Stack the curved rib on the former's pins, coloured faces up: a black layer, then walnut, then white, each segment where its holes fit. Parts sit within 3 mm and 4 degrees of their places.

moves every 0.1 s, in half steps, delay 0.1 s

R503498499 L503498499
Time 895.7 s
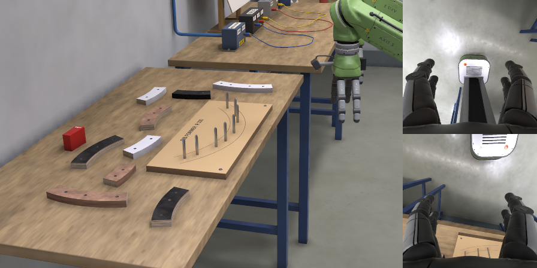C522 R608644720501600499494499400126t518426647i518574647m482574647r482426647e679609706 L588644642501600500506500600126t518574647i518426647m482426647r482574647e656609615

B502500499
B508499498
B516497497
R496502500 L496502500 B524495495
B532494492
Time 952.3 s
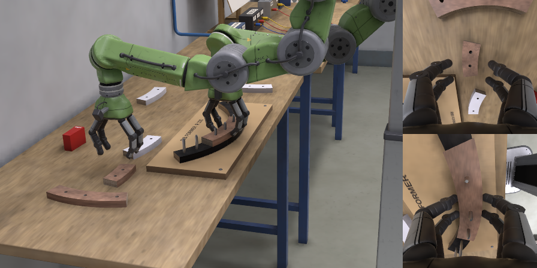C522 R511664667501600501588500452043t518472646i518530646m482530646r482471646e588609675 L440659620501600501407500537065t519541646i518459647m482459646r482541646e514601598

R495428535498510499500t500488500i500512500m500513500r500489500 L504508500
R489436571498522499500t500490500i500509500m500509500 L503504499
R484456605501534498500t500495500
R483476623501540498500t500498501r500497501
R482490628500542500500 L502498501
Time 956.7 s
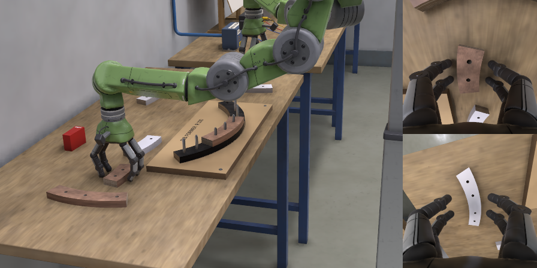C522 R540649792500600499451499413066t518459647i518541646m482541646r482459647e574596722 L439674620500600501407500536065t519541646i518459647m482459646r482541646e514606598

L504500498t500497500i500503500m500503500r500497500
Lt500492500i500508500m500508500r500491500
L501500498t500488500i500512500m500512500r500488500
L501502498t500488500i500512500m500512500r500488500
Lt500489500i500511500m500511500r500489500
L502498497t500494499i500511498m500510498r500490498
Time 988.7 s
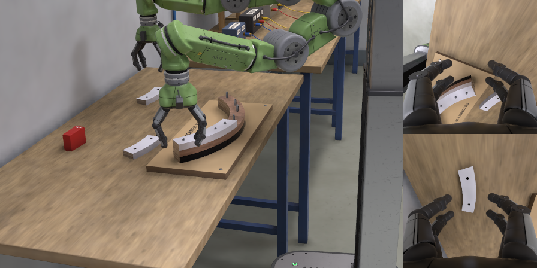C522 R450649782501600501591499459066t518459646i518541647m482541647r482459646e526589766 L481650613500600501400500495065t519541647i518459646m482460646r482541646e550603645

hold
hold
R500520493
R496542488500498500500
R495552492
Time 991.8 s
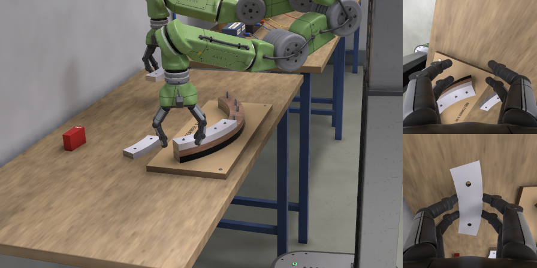C522 R462649766499600501593501463037t518474646i518527646m482527646r482473646e537597759 L481650613500600501400500495065t519541647i518459646m482460646r482541646e550603645

R582500393499492497500
R581500395499494497500
R579498398498494496500
R579500396498492496500
R580502394499492497500
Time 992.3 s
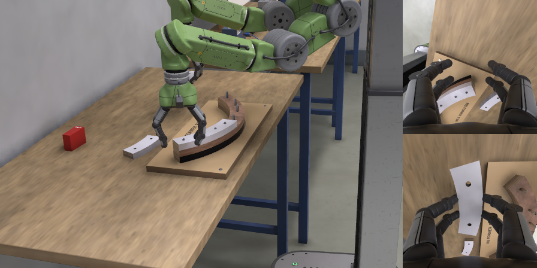C522 R482648738499600501595501469037t518474646i518527646m482527646r482473646e556604748 L481650613500600501400500495065t519541647i518459646m482460646r482541646e550603645

R580504397499492497500
R579504398499492497500
R580504401499492497500
R583508403498492499500e536506487
R582508405497492498500e531504488
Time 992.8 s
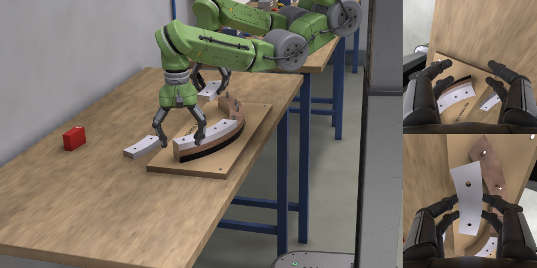C522 R503649710500600502597501476037t518474646i518527646m482527646r482473646e569607743 L481650613500600501400500495065t519541647i518459646m482460646r482541646e550603645

R576506411497492498500
R560506429
R541508453498496499500
R522506471
R511502486
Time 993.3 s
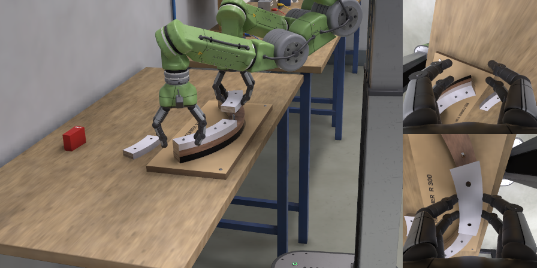C522 R518651691500600501598500482037t518474646i518527646m482527646r482473646e575609740 L481650613500600501400500495065t519541647i518459646m482460646r482541646e550603645

hold
R504500500
hold
hold
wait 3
R501500503
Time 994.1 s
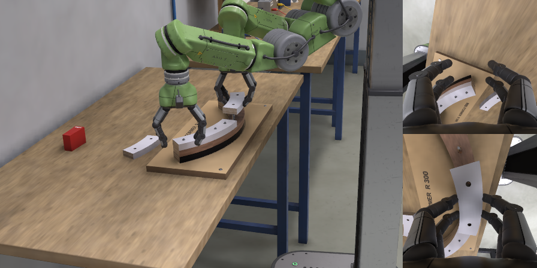C522 R519651690501600501598499482037t518474646i518527646m482527646r482473646e575610739 L481650613500600501400500495065t519541647i518459646m482460646r482541646e550603645

hold
hold
hold
R503504499503498499500
R501512498
R501514498
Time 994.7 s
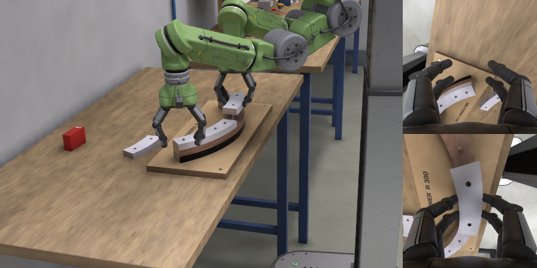C522 R519652690501600501598499482037t518474646i518527646m482527646r482473646e575610739 L481650613500600501400500495065t519541647i518459646m482460646r482541646e550603645

R502512501
R503514502
R503518502
R502520501
R502518501
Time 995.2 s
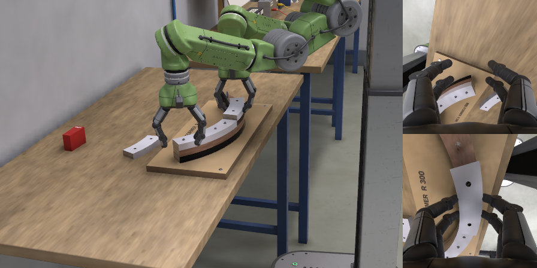C522 R519657689501600502598499482037t518474646i518527646m482527646r482473646e575612739 L481650613500600501400500495065t519541647i518459646m482460646r482541646e550603645

R502514501
R502512501
hold
hold
hold
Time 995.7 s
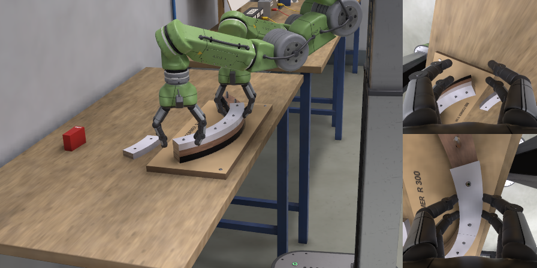C522 R519660689501600502598499483037t518474646i518527646m482527646r482474646e575613739 L481650613500600501400500495065t519541647i518459646m482460646r482541646e550603645

Rt500520493i500470489m500471489r500529489
R503500502t500507498i500489497m500489497r500511497
R503498502t500499500i500500501m500500501r500499500
R503496499t500499500i500501500m500501500r500499500 L501498503
R503488499t500499500i500501500m500501500r500499500 L497498512500504500500
R500476504t500498500i500502500m500502500r500499500 L489498526500508500500
R486460527t500494500i500505500m500505500r500495500 L474498550500516500500
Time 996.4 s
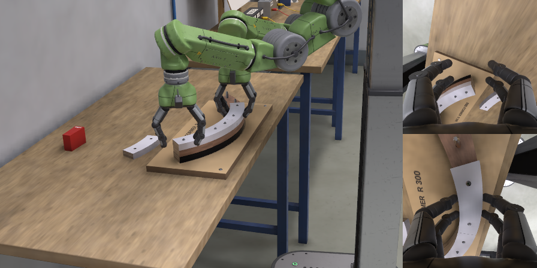C522 R519659689501600502598499482042t518472646i518530647m482529646r482471646e575613739 L480650614500600501400500496065t519541647i518459646m482460646r482541646e549603645

R473450551t500488501i500512500m500512500r500488501 L460500572500524500500
R459460574i500510500 L450498589499528502500
R450476589500500500500m500507500r500493500 L447496597499530502500
R447490597 L449496598502530501500
R452496600 L450498596502530501500
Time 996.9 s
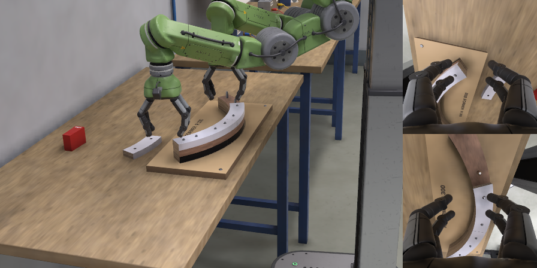C522 R510650704501600501598499483064t518460647i518540647m482540646r482460647e574608742 L469650633500600500402500518065t519541647i518459646m482460646r482541646e543603649

R459498601 L449504593502530501500
R462498603 L448508592502530501500
R465498606 L452522585501528503500
R469498610 L458536575501526503500
R477496610 L474542550502518501500
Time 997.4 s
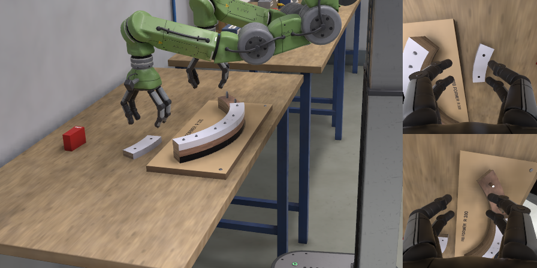C522 R498649731501600501598499483065t518459647i518541647m482541646r482460646e571606748 L455653658501600500410501544065t519541647i518459646m482460646r482541646e531601656

R482496609 L488538523
R492496608 L497528505502502504500
R499500608 L500516500
R510500610
R515498613 L503500499
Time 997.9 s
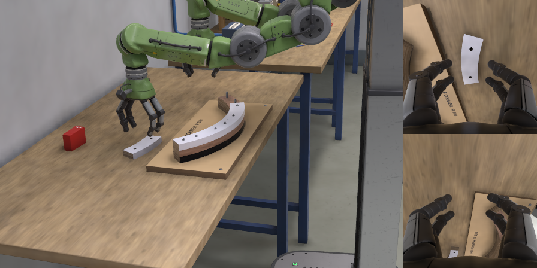C522 R494649761501600500598499483066t518459647i518541647m482541646r482460646e569604754 L451662665501600501414500552065t519541647i518459646m482460646r482541646e528604659

R517500609
R518502600
R518502577
R514498553
R510498530
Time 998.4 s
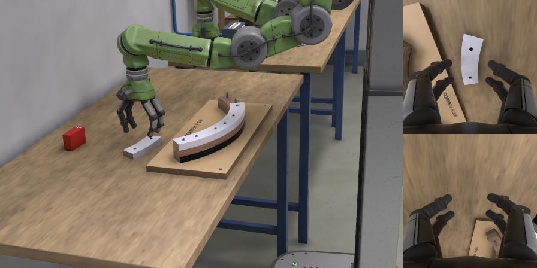C522 R498649788501600500598499483066t518459647i518541647m482541646r482460646e569603760 L451662665500600501414499552065t519541647i518459646m482460646r482541646e528604659

R505498515
R504498505500500500500
hold
hold
hold
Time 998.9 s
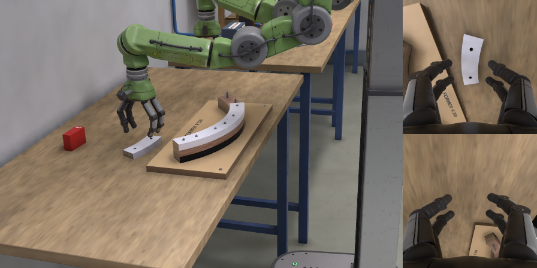C522 R500649793501600501598499483066t518459647i518541647m482541646r482460646e568602762 L451662665500600501414499552065t519541647i518459646m482460646r482541646e528604659

hold
hold
R501498498 L502498501
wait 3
L502516501
L502534504
L502546504
L499548502
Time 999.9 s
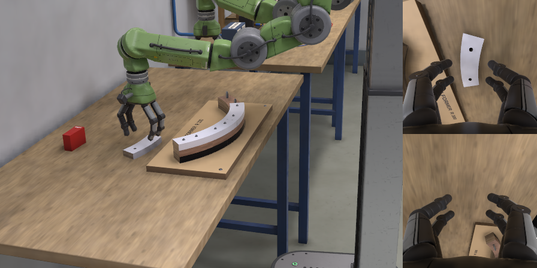C522 R499649793501600501598499483066t518459647i518541647m482541646r482460646e568602762 L451666666500600501414500552065t519541647i518459646m482460646r482541646e528605659

L500534500500500500500
L501516498
hold
hold
hold
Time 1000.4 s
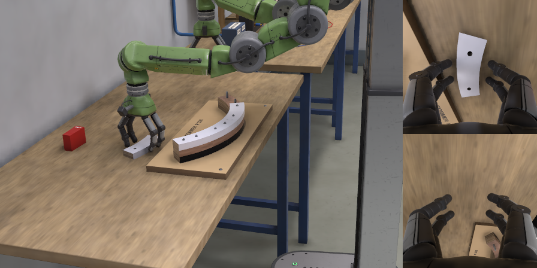C522 R499649793501600501598499483066t518459647i518541647m482541646r482460646e568602762 L450673666501600501414500552065t519541647i518459646m482460646r482541646e528607659

L503500499t500494500i500506500m500506500r500494500
Lt500489500i500511500m500511500r500489500
L501502498t500488499i500512500m500512500r500488500
Lt500488499i500512500m500512500r500488500
L501500498t500495500i500505500m500505500r500490500
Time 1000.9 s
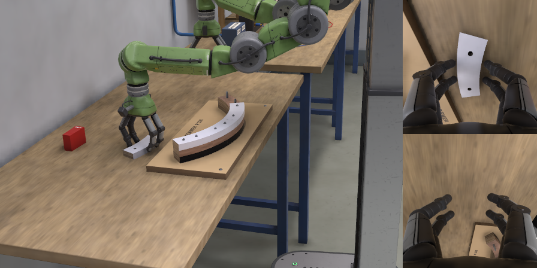C522 R499649793501600501598499483066t518459647i518541647m482541646r482460646e568602762 L450674666501600501414500552047t519531647i518468647m482468646r482533646e528608659

Lt500501500i500500501m500499500r500496500
L504484498t500491498i500515496m500515496r500487497
L504464498t500479493i500531489m500531489r500473490
L505436503t500471488i500541480m500541481r500461481
L513416510500496500500i500539481m500539482
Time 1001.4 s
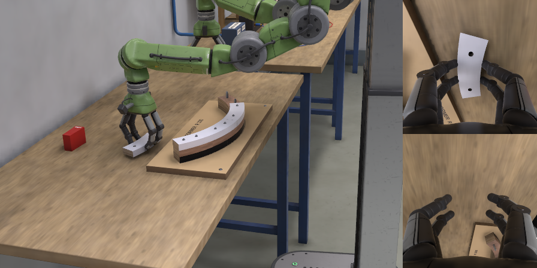C522 R499649793501600501598499483066t518459647i518541647m482541646r482460646e568602762 L451670666500600501414500552038t519527646i518473647m482473646r482527647e528607659

L530414528500488500500i500538482r500461481
L549424547500482500500
L568448561499476497500
L580472568499472497500
L584490573499470497500
